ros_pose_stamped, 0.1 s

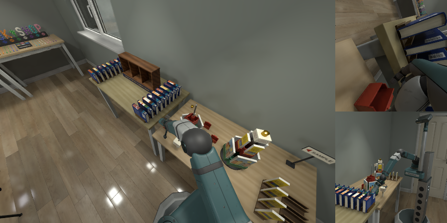R 276 670 65, 43 10 -90, -23 97 0, 47, tips 15 4 125, 15 90 125, 6 43 74. Base. Head 55 50. Camera -15 236 873, 37 52 -77, 81 -58 0
pose: {position: {x: 0.2760, y: 0.6697, z: 0.0654}, orientation: {x: -0.115, y: 0.967, z: 0.026, w: 0.227}}
gripper: {position: 0.0473}
thumb: {thumb_x: 0.0154, thumb_y: 0.0042, thumb_z: 0.1248}
index: {index_x: 0.0151, index_y: 0.0896, index_z: 0.1254}
middle: {middle_x: 0.0061, middle_y: 0.0435, middle_z: 0.0744}
base: {forward: 0.0000, left: 0.0000, turn_left: 0.000}
head: {pan: 0.952, tilt: 0.878}

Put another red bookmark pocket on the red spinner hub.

pose: {position: {x: 0.2759, y: 0.6699, z: 0.0471}, orientation: {x: -0.115, y: 0.967, z: 0.027, w: 0.226}}
thumb: {thumb_x: 0.0153, thumb_y: 0.0039, thumb_z: 0.1247}
index: {index_x: 0.0151, index_y: 0.0898, index_z: 0.1254}
middle: {middle_x: 0.0062, middle_y: 0.0433, middle_z: 0.0748}
base: {forward: 0.0002, left: 0.0000, turn_left: 0.000}
